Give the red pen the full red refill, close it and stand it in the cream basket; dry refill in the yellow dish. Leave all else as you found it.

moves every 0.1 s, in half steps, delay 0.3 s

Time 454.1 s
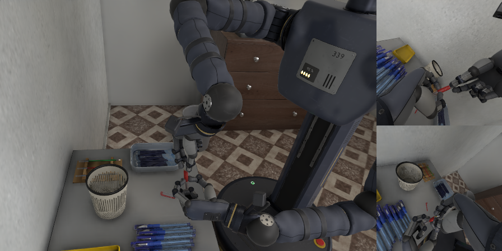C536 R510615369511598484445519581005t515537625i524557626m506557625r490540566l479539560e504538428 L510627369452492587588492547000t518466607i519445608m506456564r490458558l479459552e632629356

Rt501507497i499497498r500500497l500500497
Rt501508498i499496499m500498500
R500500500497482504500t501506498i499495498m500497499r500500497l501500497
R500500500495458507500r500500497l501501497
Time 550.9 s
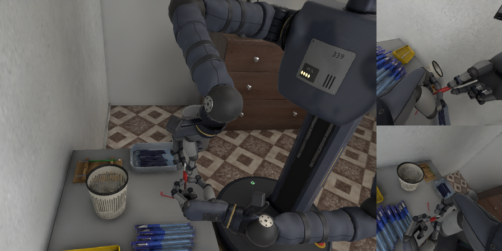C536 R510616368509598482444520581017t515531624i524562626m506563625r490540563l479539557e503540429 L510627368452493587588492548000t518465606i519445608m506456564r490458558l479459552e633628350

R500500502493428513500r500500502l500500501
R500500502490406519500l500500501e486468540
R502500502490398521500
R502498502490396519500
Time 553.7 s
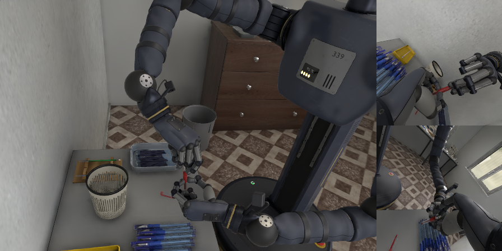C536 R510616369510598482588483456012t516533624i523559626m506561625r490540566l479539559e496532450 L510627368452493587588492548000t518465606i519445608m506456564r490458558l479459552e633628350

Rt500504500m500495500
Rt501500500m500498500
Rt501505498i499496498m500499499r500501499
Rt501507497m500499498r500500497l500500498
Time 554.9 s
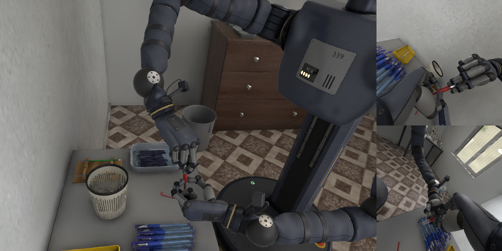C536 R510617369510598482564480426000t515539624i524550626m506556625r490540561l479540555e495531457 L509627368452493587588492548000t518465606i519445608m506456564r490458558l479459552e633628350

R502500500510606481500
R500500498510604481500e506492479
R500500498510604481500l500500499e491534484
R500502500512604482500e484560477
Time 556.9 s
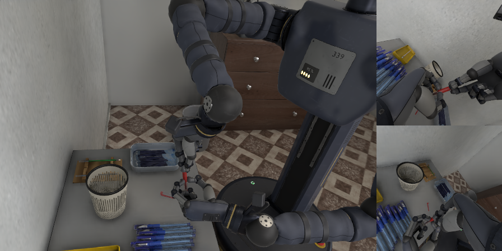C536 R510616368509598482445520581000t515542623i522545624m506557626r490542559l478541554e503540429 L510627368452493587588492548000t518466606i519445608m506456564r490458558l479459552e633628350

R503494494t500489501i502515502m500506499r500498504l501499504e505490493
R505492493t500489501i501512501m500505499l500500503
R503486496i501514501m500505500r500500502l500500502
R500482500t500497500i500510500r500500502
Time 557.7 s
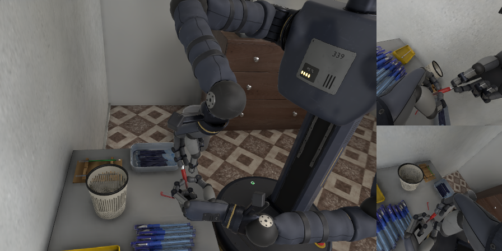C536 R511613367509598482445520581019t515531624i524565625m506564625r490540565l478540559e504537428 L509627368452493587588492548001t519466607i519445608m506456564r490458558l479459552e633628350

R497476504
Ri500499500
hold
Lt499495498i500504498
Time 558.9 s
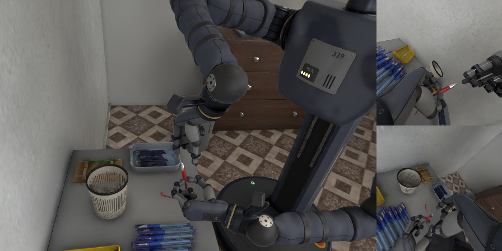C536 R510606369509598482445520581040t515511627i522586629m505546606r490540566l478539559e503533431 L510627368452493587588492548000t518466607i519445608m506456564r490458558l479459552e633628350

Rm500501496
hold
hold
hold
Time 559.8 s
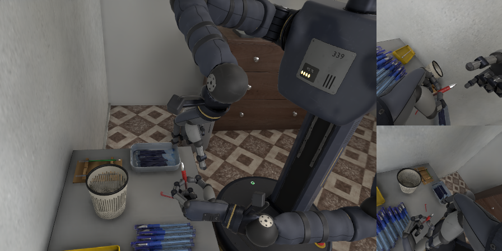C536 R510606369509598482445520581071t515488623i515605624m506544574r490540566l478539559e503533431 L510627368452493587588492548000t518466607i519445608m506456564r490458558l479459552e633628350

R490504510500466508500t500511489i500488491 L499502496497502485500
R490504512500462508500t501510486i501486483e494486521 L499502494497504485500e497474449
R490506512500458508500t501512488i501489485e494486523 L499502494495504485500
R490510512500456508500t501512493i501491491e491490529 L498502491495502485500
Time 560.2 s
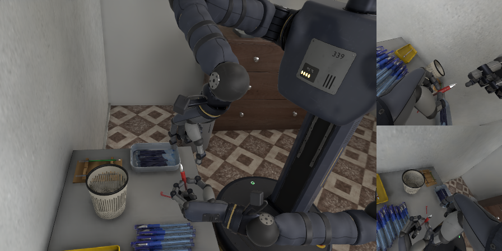C536 R509606370509598483434519572047t515506621i515592625m506544574r490540566l478539559e502532433 L509628367453497588588488547000t518466607i519445608m506456564r490458558l479459552e633626345

R489514514500452508500t501510497i501490497e488494532 L497502493495502485500
R489516514498450510500t501504499i501494499e487496534 L499504494495502483500
R489520514498450510500i501495500e487498536 L499504494495502483500
R490522512500450508500t500499500i501496500e487502536 L498504491495502483500
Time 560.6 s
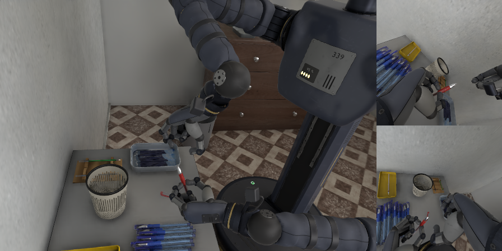C536 R507608373508599486413514548026t516519607i516576608m506544574r490540566l478539559e501530438 L509629366455505589587479545000t518466607i519445608m506456564r490458558l479459552e632620334

R490524510500450508500e487506536 L498502491495502483500
R490528512500450508500t500503500e489506535 L497502493495502483500
R490532512503450507500t501504500 L499502494495502483500e486474475
R490534510501450506500t500502499i500498499m500500499r500500499 L500502492493500484500
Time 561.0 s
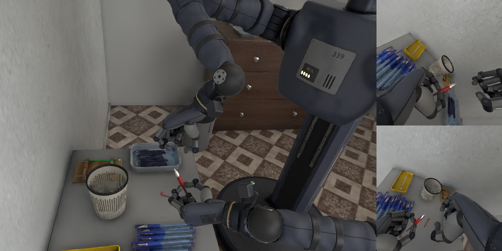C536 R504612376506599489401508512017t517524606i517568608m506544574r490540566l478539559e498530446 L509630365457514589584470545000t518466607i519445608m506456564r490458558l479459552e630614326

R492538509501450506500t500502500i499500500m500499500r500500499 L497504493493500484500
R492542509501450506500i500498500e486532542 L497504495495500483500
R492546511501450504500t500502499i500497499m500500498r500500498l501501498e485544548 L497502493495500483500
R492548511501450504500t500501500i500500501m500501500r500500501l501500500e486550550 L498504491493500482500
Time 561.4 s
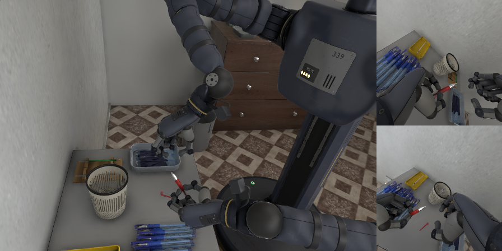C536 R502619378504600492404502474013t517527606i518566607m506544574r490540566l478539559e496531453 L508631363460522589580461546000t518466607i519445608m506456564r490458558l479459552e627608321

R492550509501450504500i500501500r500500501e490548545 L497504493493500484500
R495552507501450504500i500502501m500500502e495548538 L499502494495498485500
R493552505501454504500e496546532 L499502494495498485500e485488491
R495552505504456503500e497544526 L499504494494500487500
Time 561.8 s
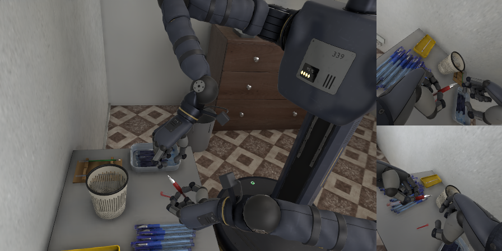C536 R500629380503600495421499439010t517528606i518564607m506543572r490540565l479539558e493540463 L508632361463531588574453548000t518466607i519445608m506456564r490458558l479459552e624605319

R493548503502458502500e499532514 L497498495494500489500
R497550506502462502500e500524502 L499504496496498487500
R495540503502468502500e500520500 L499500496498498489500e489492496
R498532502502474500500e501520504 L500502498497500493500
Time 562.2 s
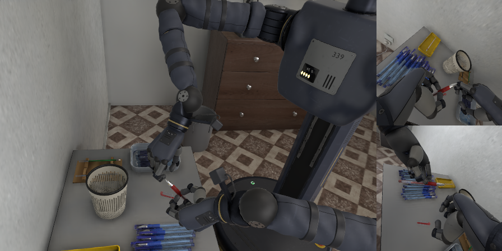C536 R499640381501600498447499415011t517528606i518566608m506543574r490540566l479539559e492549469 L508633360466538586568447550000t518466607i519445608m506456564r490458558l479459552e621602317

R498522502500484500500e500512498 Le496492501
R499516504500490502500
hold
hold
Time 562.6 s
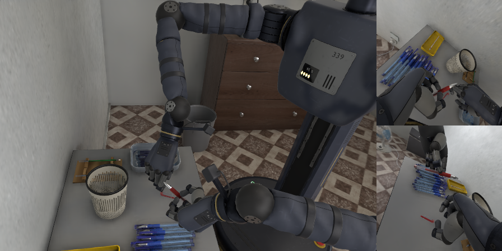C536 R498649382500600500470500405011t517528606i518566608m506543574r490540566l479539559e492554470 L507633359469543585564444552000t518466607i519445608m506456564r490458558l479459552e618600316

hold
R500504500 L500500500
R500512498500500498500
R500520498500498498500
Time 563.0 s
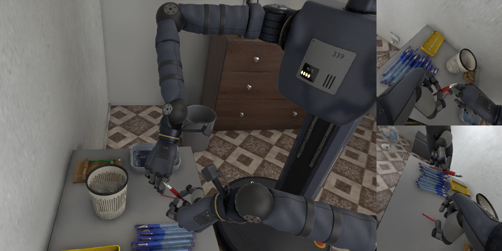C536 R498651382500600500475500403011t517528606i518566608m506543574r490540566l479539559e492555469 L508634359469543584564444553000t518466607i519445608m506456564r490458558l479459552e618600316

R500526498
R500528498500498500500
R500528500
R500526500
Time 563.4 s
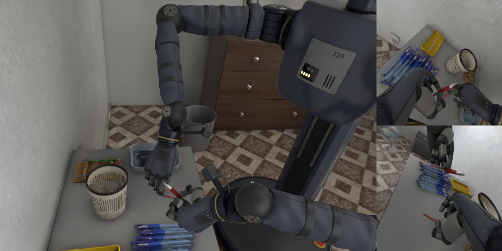C536 R498654382500600500475500403011t517528606i518566608m506543574r490540566l479539559e492556468 L507634359469543584564444553000t518466607i519445608m506456564r490458558l479459552e618600316

R500522500
R500516500
R500512500
hold
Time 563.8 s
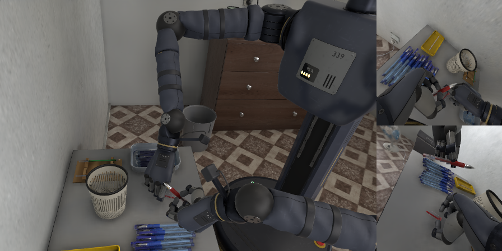C536 R498660382501600500476501403011t517528606i518566608m506543574r490540566l479539559e492561467 L507634359469543584564444553000t518466607i519445608m506456564r490458558l479459552e618600316

hold
hold
Rt500505500i500495500
hold
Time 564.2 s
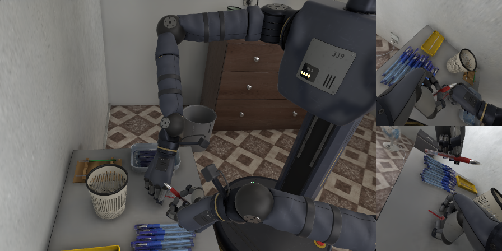C536 R498662382500600500476500403011t517528606i518566608m506543574r490540566l479539559e493563467 L507634359469543584564444553000t518466607i519445608m506456564r490458558l479459552e618600316

Ri500495500
Ri501495500
Ri501495500
Rt501501500i501494500
Rt500503500i500494500
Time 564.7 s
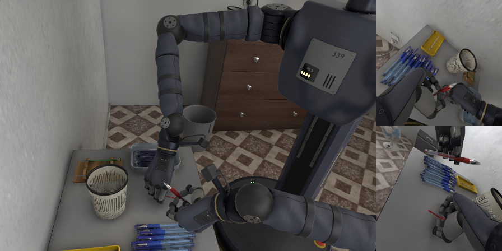C536 R498662382500600500476500403004t517533606i518561608m506543574r490540566l479539559e493564467 L507634359469543584564444553000t518466607i519445608m506456564r490458558l479459552e618601316

Rt500500499i500499499
Rt500502498i500498497m500500498r500500498l500501498
Rt501503498i501497497m500500497r500500497l500500497
Rt501504498i501496498m500500497
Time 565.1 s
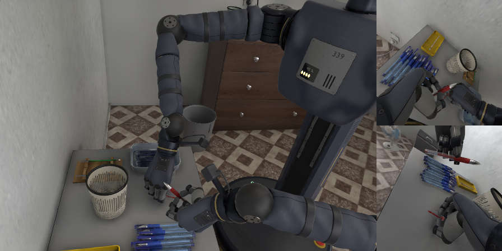C536 R498662382500600500476500403001t517534607i518556609m506543574r490540566l479539559e493563467 L507634359469543584564444553000t518466607i519445608m506456564r490458558l479459552e618600316

Rm500500497r500500497l501500498
Rm500500497r500500497l501501498
Rm500500497l501501498
Rt500503499m500500497r500500497l500500498
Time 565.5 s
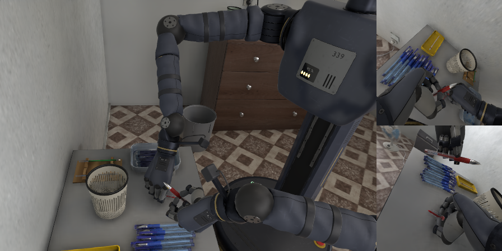C536 R498662382500600500476500403001t518534606i519556607m506543571r490540563l479539557e493564467 L507634359469543584564444553000t518466607i519445608m506456564r490458558l479459552e618601316

R500498500
R500494500m500500497r500501498l500501498
R500486500
R502480500
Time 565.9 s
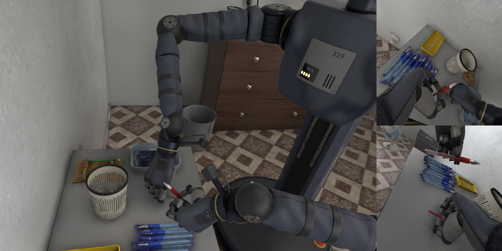C536 R498662382500600500476500403000t518534606i519556608m506544567r490540560l479540554e493564467 L507634359469543584564444553000t518466607i519445608m506456564r490458558l479459552e618600316

R500476500m500501499r499501499l500501499
R500476502
R496474499495500505500
R487472495485498514500
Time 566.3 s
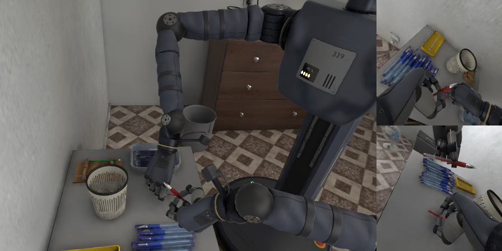C536 R498659382500600500476500403000t518534606i519556608m506544565r490541558l479541553e493562467 L507634359469543584564444553000t518466607i519445608m506456564r490458558l479459552e618600316

R479464492473498525500e509542563
R470452484462498540500
R470440476457498547500
R473430471454500550500
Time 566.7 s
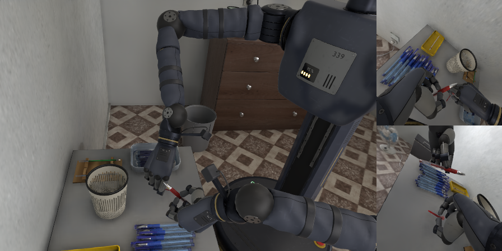C536 R496653381493599493477491403001t518534606i519556608m506544564r490542558l478542552e493561472 L508634359469543585564444552000t518466607i519445608m506456564r490458558l479459552e618601316

R482422464452500550500e532570536 Lt499495497i501504498
R491418460455498546500
R497428461462498540500
R502446468472500529500
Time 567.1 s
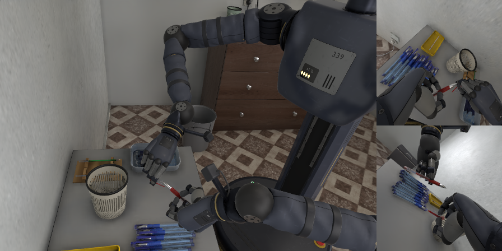C536 R489639374461584463487455412001t518534606i519556608m506544564r490542558l478542552e498576486 L507634359469543584564444553000t518466607i519445608m506456564r490458558l479459552e618601316

R502466478483500517500
R502484490492500509500
hold
hold
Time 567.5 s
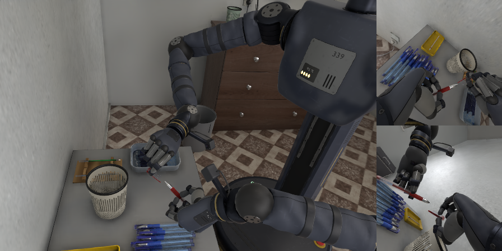C536 R487624366443560445503434425001t518534606i519556608m506544564r490542558l478542552e502586488 L507634359469543584564444553000t517465606i519445608m506456564r490458558l479459552e618601316

hold
R502500498502500502500
R507500497503500507500
R513498496504502513500
R519498495505504517500
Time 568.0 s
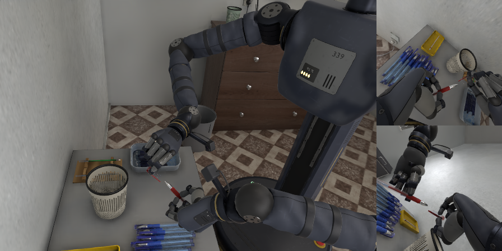C536 R487623366441558444504432426001t518534606i519556608m506544564r490542558l478542552e503587487 L507634359469543584564444553000t517465606i519445608m506456564r490458558l479459552e618601316

R522502492503504515500
R522508490502502509500e500508480
R522512490
R520514490
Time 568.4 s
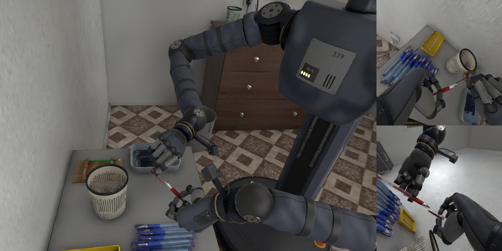C536 R490622365435553446510435424001t518534606i519556608m506544564r490542558l478542552e502588485 L507634359469543584564444553000t517465606i519445608m506456564r490458558l479459552e618601316

R520516490
R516512493
R511508494
R507506497
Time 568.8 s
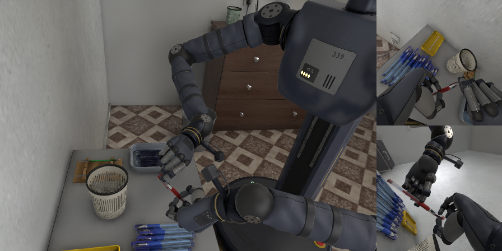C536 R495625362433552447511436424001t517534606i519556608m506544564r490542558l478542552e503590482 L508634359469543584564444553000t517465606i519445609m506456564r490458558l479459552e618601316

hold
hold
hold
Rt501508496i501493496m500500501l500499501 Lt502492497i501508495m500500501
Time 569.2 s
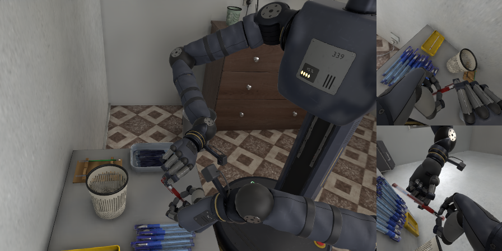C536 R497627361433552447511436424001t517534606i519556608m506544564r490542558l478542552e504592480 L508634359469544584564444553000t516465606i519445609m506456564r490458558l479459552e618601316

R502500498t501513493i502488493 Lt503486493i503513491
R504502499t502516491i503485491m500500499r500501499l501500500 Lt504483490i504516488m500499500
R507504497l500501499 Lm500499499r500499499l500499499
R511508496t502516491i502484490 Lt504482490i504517488m500499498
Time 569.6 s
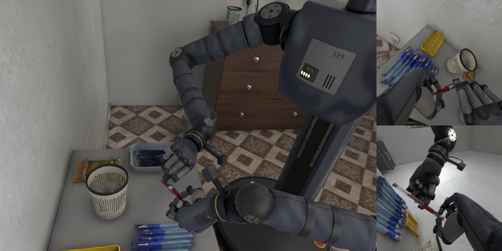C536 R497627361433552447511436424000t517535606i519556608m506544565r490542558l478541552e504593480 L508634359469543584564444553000t516465606i519445609m506456565r490458558l479459552e618601316

R513510494r500501499l500500499
R518512493m500501499 Lr500500499
R520512493
R518512493
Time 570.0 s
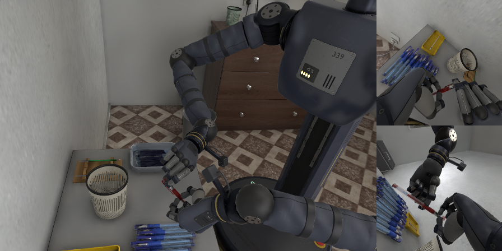C536 R497627361433552447510436424000t516536605i519556608m506544564r490542557l478542552e504593479 L508634359469544584564444553000t516465606i519444609m506455563r490457557l478458551e619601316

R515510495
Rt505514492i503483489r500500499
R513508498
hold
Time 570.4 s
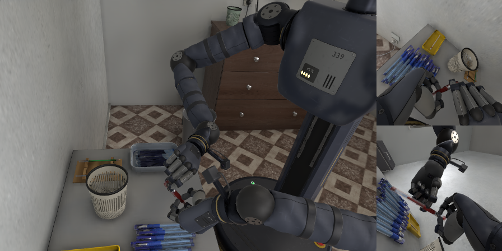C536 R499628360433552447510436424000t515537605i519556608m506545563r490543556l478541551e505595478 L508635359469544584563443553000t515464606i518444609m506455563r490457556l478458551e619601316

hold
hold
R508504501t504513494i503485490 Lt506486492i504516489
R504500503t504511495i503486491 Lt505487493i503515490
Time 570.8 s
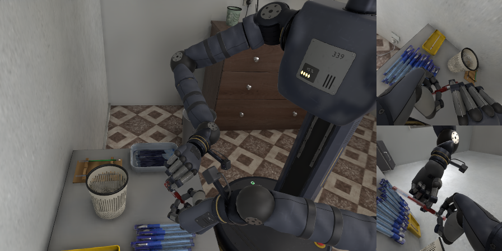C536 R499629360433552447510436424000t516537605i519556608m506545563r490543556l478541551e505595478 L508635359469544584563443553000t515464606i519445609m506455563r490457556l478458551e619601316

R497496504i503487492 Li503514491
R493494507t503509496i502489493 Lt505488494i503513491
R491492506t503509496
R491490506 Lt504489494
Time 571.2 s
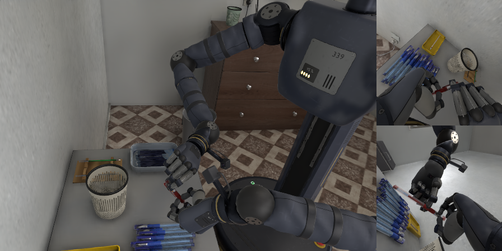C536 R499628360433552447510436424000t516536605i518556608m506545563r490543556l478541551e505594478 L508634359469543584564444553000t516464606i519445609m506455563r490457556l478458551e619601316

R493492505e493488503 Li503512492
R493494503500500502500 Lt503489494
hold
hold
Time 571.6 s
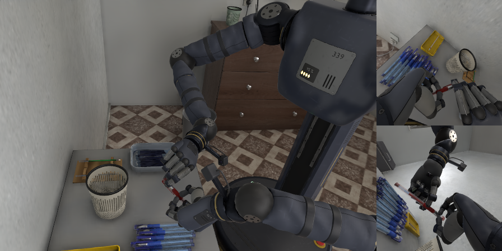C536 R497627361433552447511436424000t518536605i519556608m506545563r490543556l478541551e504593480 L507633359469543585564444552000t517465607i519446608m506455563r490457556l478458551e618601316

hold
R500500500t501508497i502490494 Lt501494497i501506496
R502502498t501506497 Lt499500500i500501500
R502502500t501506498i502491495 L503500493t500502500i500499500
Rt500506498i501492496 L506496489t500503500i499497500
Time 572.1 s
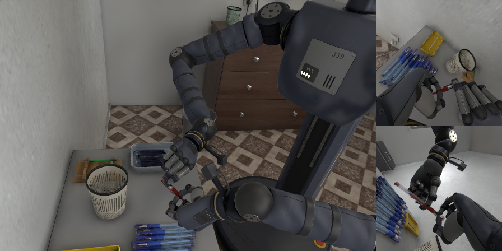C536 R497626361433552447511436424000t518536605i519556608m506545563r490543556l478541551e504592480 L507633359469543585564444552000t518465607i519446608m506455563r490457556l478458551e618601316

Rt500506498i501493496 L507492483t501504499i500496499
L508486477t500507501i499490500m500501503r500501502l500501501
Rt501506497i501494496 L509484471t500505500i499491499m500501507r500501504l500500503
L511486472t499502500m500502507l500501503
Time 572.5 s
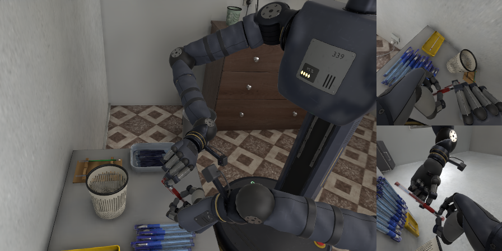C536 R497627361433552447511436424001t518535606i519555608m506545563r490543556l478541551e504593480 L508633358469544584564444553002t518467607i518444609m506455563r490457556l478458551e619600316

Ri501494497 L508490479m500501507r500501506l501503504
L504492489m500500505r500501505l501502505
L503496494r500501505
Lr500500502
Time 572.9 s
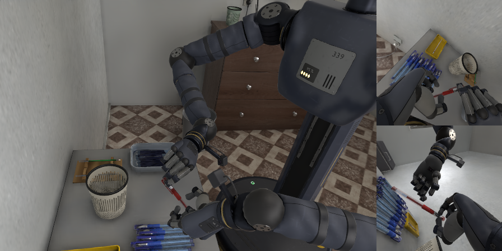C536 R497627361433552447511436424001t517534606i519555608m506545563r490543556l478541551e504593480 L510630352469544584564444553012t518473607i517435608m506456569r490458560l478459554e621598313

L500500500r500500502l500500502
Ll500500501
R498498500
R489486502504504503500 L500498500
